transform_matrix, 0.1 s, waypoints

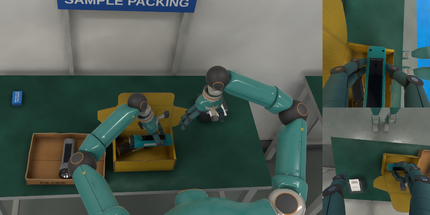R 426 -111 1124, 1 0 -100, 0 100 0, 126, tips 0 -75 146, 12 74 147, -12 74 147. L 504 1 920, -15 -43 -89, -99 6 13, 34, tips 0 26 145, 12 -26 147, -12 -26 147. Base. Camera -315 347 2250, 57 -23 -79, -23 -97 11
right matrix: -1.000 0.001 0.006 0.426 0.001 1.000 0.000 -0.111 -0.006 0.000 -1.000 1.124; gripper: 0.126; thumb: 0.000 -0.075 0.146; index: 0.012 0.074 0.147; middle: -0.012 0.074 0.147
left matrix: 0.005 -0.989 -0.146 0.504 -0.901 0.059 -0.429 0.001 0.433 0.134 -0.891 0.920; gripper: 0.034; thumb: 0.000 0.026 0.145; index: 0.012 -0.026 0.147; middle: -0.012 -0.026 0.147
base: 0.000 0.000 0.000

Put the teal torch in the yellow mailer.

right matrix: -1.000 0.001 0.002 0.426 0.001 1.000 0.000 -0.112 -0.002 0.000 -1.000 1.122
left matrix: 0.006 -0.989 -0.146 0.504 -0.902 0.057 -0.429 0.001 0.432 0.134 -0.892 0.890; gripper: 0.020; thumb: 0.000 -0.005 0.131; index: 0.012 0.000 0.138; middle: -0.012 0.000 0.138
